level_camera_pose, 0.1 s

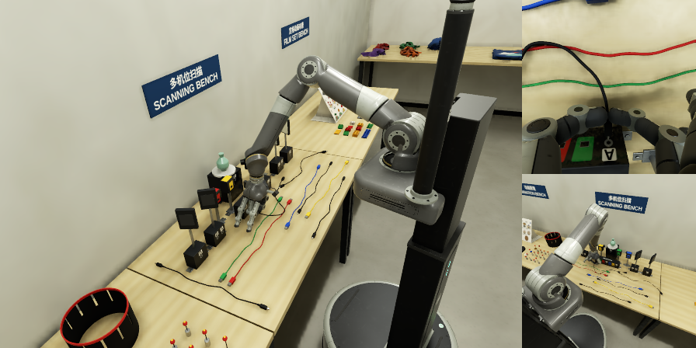R -90 919 1157, -7 100 -2, -53 -5 -85, 0, tips 0 -14 158, 30 112 167, 0 9 160, -30 114 165. Base. Camera 956, -4 52 85, 100 8 0
R477730539493600498447495415000t500500500i500500500m500500500r500500500 B500500500

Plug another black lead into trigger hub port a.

R475730540493600499446495416000t500503498m500495497r500497502
